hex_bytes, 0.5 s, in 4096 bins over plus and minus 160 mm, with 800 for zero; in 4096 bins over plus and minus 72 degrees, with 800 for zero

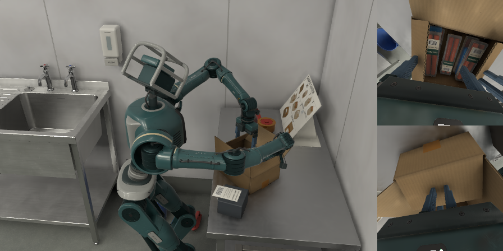R 326 1030 1385, -32 82 48, -83 0 -56, 20. L 261 1008 1512, -2 100 1, 57 2 -82, 105. Base. Camera 1174, -1 52 86, 100 2 0

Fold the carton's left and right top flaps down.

85E7FF89C800800800D0F7DA9AFAC68008008000EF800800800
